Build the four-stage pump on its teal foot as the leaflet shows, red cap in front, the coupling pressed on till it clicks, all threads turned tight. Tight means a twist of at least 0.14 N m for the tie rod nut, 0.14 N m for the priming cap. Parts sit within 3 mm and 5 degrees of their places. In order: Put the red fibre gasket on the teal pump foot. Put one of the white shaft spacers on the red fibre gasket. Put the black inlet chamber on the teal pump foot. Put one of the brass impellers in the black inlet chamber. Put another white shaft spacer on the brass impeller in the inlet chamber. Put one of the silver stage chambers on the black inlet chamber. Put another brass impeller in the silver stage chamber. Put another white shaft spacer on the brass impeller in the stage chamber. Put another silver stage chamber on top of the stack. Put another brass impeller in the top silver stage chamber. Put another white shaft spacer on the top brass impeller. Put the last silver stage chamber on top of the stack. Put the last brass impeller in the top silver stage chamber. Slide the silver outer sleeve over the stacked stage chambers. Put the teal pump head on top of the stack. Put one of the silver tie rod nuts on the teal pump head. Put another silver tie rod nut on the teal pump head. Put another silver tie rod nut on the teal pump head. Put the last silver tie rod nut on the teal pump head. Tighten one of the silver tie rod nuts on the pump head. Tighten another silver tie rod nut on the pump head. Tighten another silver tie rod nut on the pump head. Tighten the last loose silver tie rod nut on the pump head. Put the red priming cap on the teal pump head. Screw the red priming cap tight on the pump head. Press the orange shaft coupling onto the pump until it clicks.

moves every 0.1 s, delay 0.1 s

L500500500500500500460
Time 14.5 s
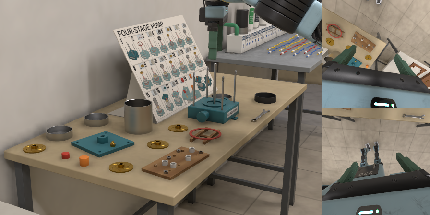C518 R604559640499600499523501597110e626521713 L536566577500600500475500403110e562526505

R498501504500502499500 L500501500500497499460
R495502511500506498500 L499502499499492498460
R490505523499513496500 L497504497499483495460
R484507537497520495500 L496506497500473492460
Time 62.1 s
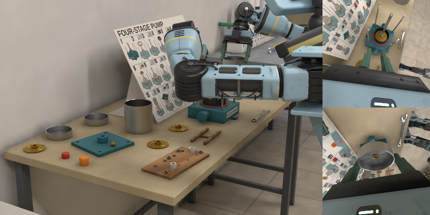C518 R575608756478590462586500450095e658588765 L530604692523574563594500466028e519587584

R506475490 L468484458500484500500
R503486495 L474488467500488500500
L483493478500492500500
L491497488499495500500
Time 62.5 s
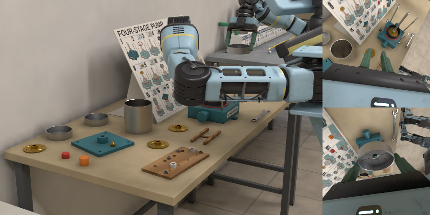C518 R578596751478590462586500450095e657585765 L517597674507574567599500490028e519584565

L497498496
hold
hold
hold
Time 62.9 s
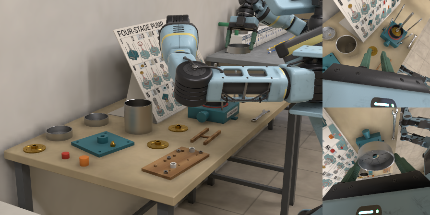C518 R578596752478590462586500450095e657585765 L514596671504575567600500494028e519584563

B503500500
L500500500 B514500500
B529500500
B543500501
B552499501
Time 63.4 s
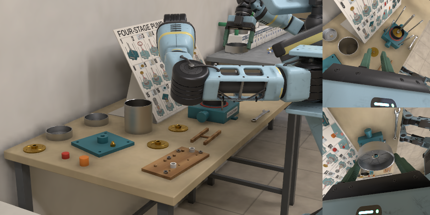C518 R576595753478590462586500450095e652584768 L512595672504574567600500494028e514584566

R498500501 B557499501
B557499500
B552500500
B543500501
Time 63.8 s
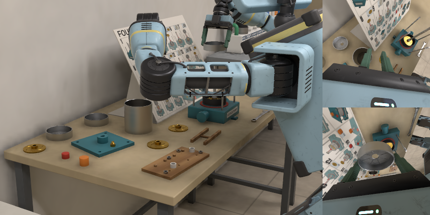C518 R555596765478590462587500450095e631584781 L491596685504575566600500494028e493584578

B531500501
B516499500
hold
hold
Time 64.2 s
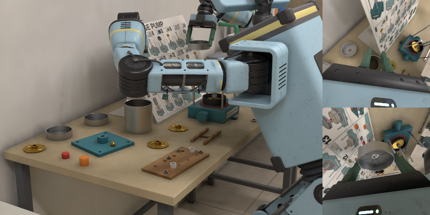C518 R538596775479590461587499450095e618584788 L474597694504575566600499494028e481584585

hold
hold
hold
hold
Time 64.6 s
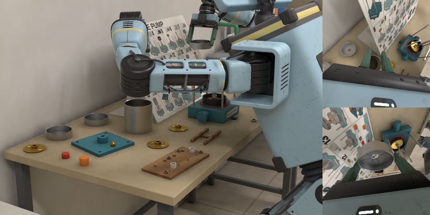C518 R540596774478590462587500450095e619584788 L476596693504575567600500494028e481584585

hold
hold
hold
R501499494
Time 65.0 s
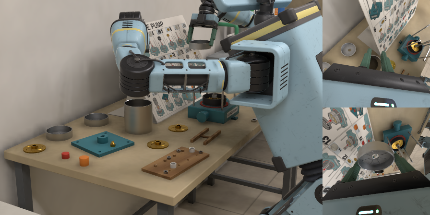C518 R540596774478590462587500450095e619584788 L476596694504575567600500494028e481584585

R504500486
R507500474
R509500463
R510501454
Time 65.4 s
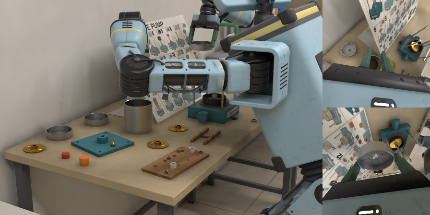C518 R541596768478590462587500450095e620585788 L476596694504575567600500494028e481584585

R512502448
R513502445500500500500
R513501446
R512501451
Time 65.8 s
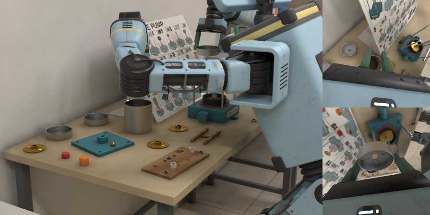C518 R546597746478590462586500450095e622586789 L476596694504575567600500494028e481584585

R510501458e491494499
R506500470
R504499482
R502499492
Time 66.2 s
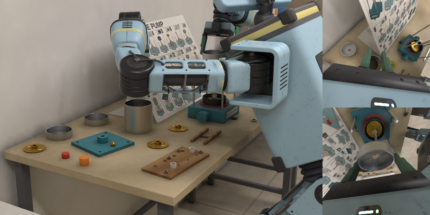C518 R551598729478590462587500450095e619584788 L476596694504575567600500494028e481584585

hold
hold
hold
hold
R500507500
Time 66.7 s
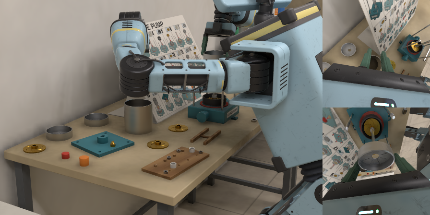C518 R551598726478590462587500450095e618584788 L476596694504575567600500494028e481584585

R500519500
R501536500
R501549501
R501555500
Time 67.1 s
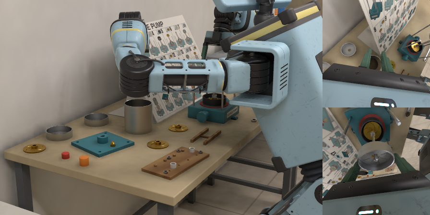C518 R551610725478590462587500450095e621588788 L476596694504575567600500494028e481584585

R500553500
R500539500e510512499
R501523500e506505499
R501510500
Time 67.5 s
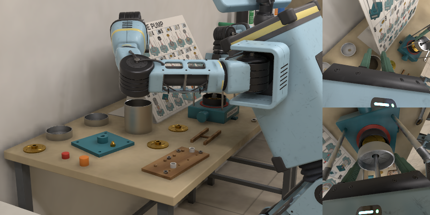C518 R551630726478590462587500450095e626597788 L476596694504575567600500494028e481584585

hold
hold
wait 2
R500502501
R500505501
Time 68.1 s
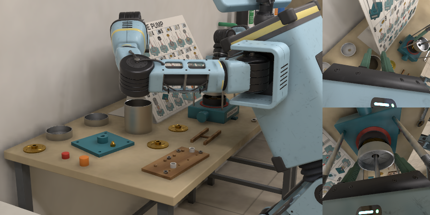C518 R551632725478590462587500450095e627598788 L476596694504575567600500494028e481584585

R500506501
R500506501
R500505500
R501504500
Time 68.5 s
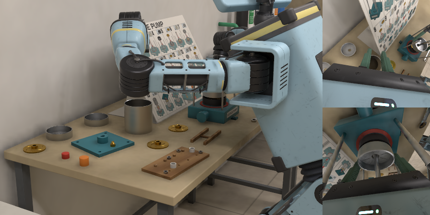C518 R551635726478590462587500450095e628599788 L476596694504575567600500494028e481584585

hold
hold
R500504500501500499500
hold
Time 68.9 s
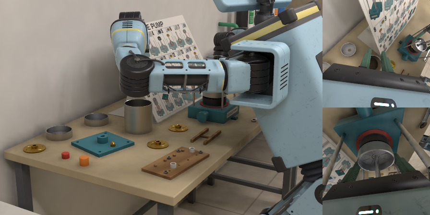C518 R551635726477589462586500450095e628599788 L476596694504575567600500494028e481584585

hold
R500502500
R499501500
hold
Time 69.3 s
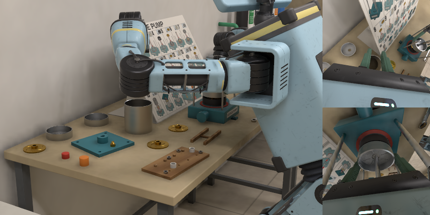C518 R551635726478590462587500450095e628599788 L476596694504575567600500494028e481584585

hold
R500500498
R501499498
R502499500
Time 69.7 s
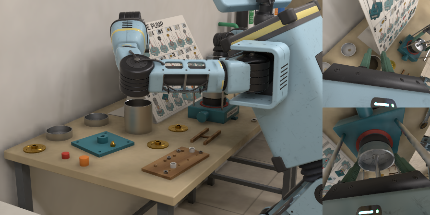C518 R551636726478590462586500450095e627599788 L476596694504575567600500494028e481584585

hold
R501499501
R501499502
R500499502
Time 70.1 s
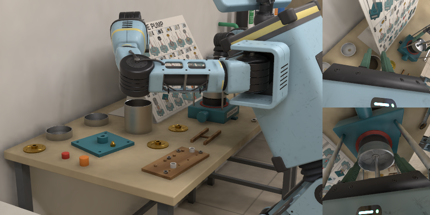C518 R552636726478590462587500450095e628599788 L476596694504575567600500494028e481584585

R499499502
R498499501
R498499500
R498499499
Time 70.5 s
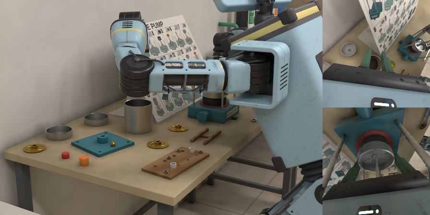C518 R551636726478590462586500450095e628599788 L476596694504575567600500494028e481584585

R499499498
R500499498
R502499498
R503499499
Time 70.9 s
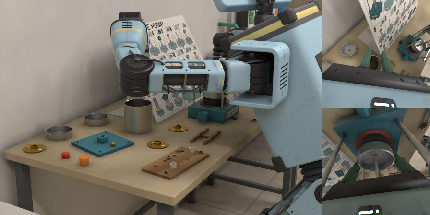C518 R551636726478590463586500450095e627599788 L476596694504575567600500494028e481584585

R502499501
R501499502
R501499502
R500499502
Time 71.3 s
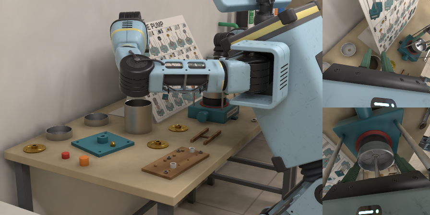C518 R552636726478590462587500450095e628599788 L476596694504575567600500494028e481584585

R499499502
R499499501
R499499499
R500500499
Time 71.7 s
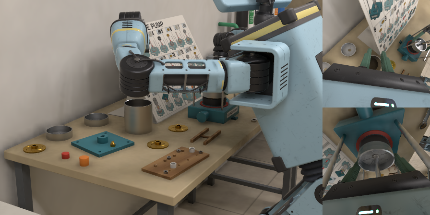C518 R551636726478590462586500450095e628599788 L476596694504575567600500494028e481584585

hold
R500500500
R500500500
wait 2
R500501500500500500510
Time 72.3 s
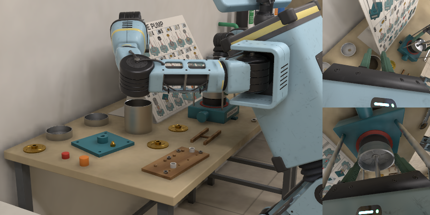C518 R551636726478590463586500450095e628599788 L476596694504575567600500494028e481584585

R500501500500500500507
hold
hold
R500495500 L497502498500499500506
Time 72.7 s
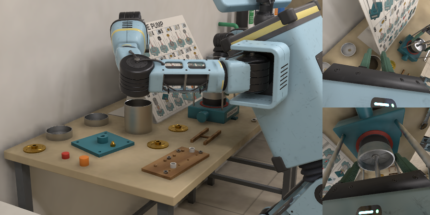C518 R551636726478590463586500450102e628599788 L476596694504575567600500494028e481584585

R500487500 L491505494500497500500
R500474500 L480510488500494500500
R499457500 L466517481500490500500
R499448501e490478503 L456523475500487500500
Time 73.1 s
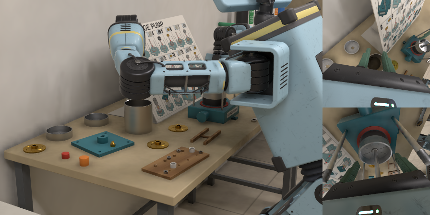C518 R551630726478590463586500450102e627597788 L471598691501575567600500499034e482585583

R500449502500499500500 L451525471500486500500
R500460513501494499500 L449526469500485500500
R500475531504487497500 L449526469500484500500
R500486548506481497500 L449527470500484501500
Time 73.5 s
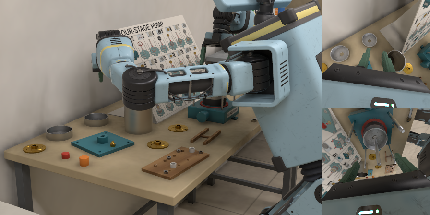C518 R551608730481591463590500455102e622589788 L448611677485574565597499523034e484589573

R501491560508476497500 L449527470500485501500
R501494566510473497500e497489500 L449526469500485500500e503505493
R500495568510473498500e499478500 L448526469500484500500e502503496
R499494568510473499500e500472499 L449526469500484501500
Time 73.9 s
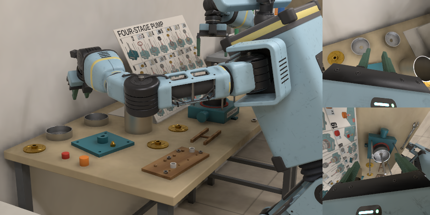C518 R551604757497596471600500491102e621586788 L425622663470574560589499545034e486593568

R499494569511473501500e499472499 L450526469500484501500
R498494569511473502500 L449525469500485501500
R499495570510473503500 L450529468499485500500
R498494568510474504500 L453524472500485500500
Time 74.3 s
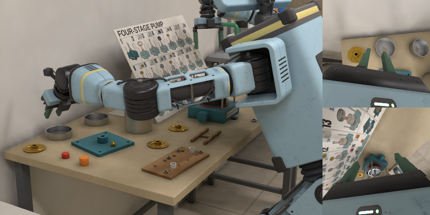C518 R551601783504599484596500526102e620576788 L405633651458574552578500563034e485596570

R498495564509476504500 L461525477500487500500
R498495552508480503500e500468494 L474523484500492501500e498505514
R498497535506486503500e502470495 L487520493500496501500e499508511
R501495526505491503500e503482497 L496513498
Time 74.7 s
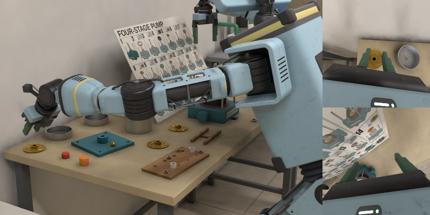C518 R549599810502600497580500560102e616571787 L387645640449574544565500576034e483599579

Re500495500 L500505500
L500502501
R499501501
hold
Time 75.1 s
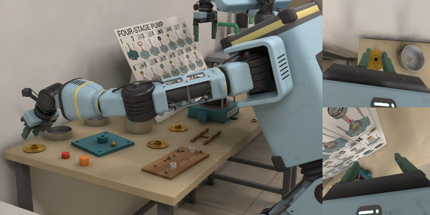C518 R549598815500600500577500564102e617567786 L387647640449574543564500576034e484601581

hold
hold
L502504501
L505510501
L506517501
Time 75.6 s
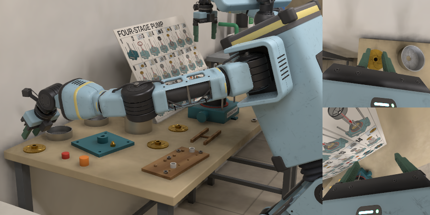C518 R549598815500600500577500564102e617567786 L387647640449574543564500577034e484601580

L504520501
L503517501
R500500500 L501510500500500500467
L500505500
